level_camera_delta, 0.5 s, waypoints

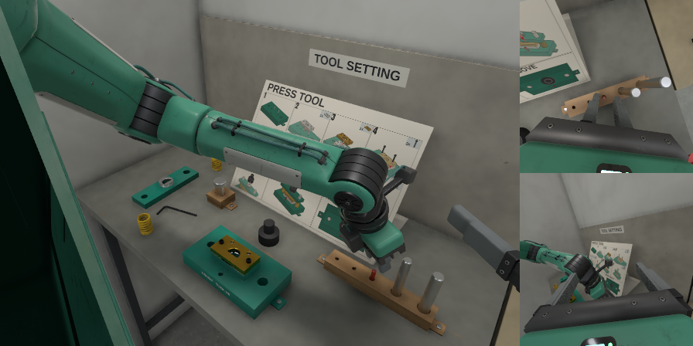R 268 239 273, -20 7 98, 98 5 19, 110. L 212 467 414, 36 92 13, 35 0 -93, 26. Base. Camera 555, 0 56 83, 100 0 0

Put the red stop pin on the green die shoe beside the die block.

R500500500 L501539504499499501496 B500500500
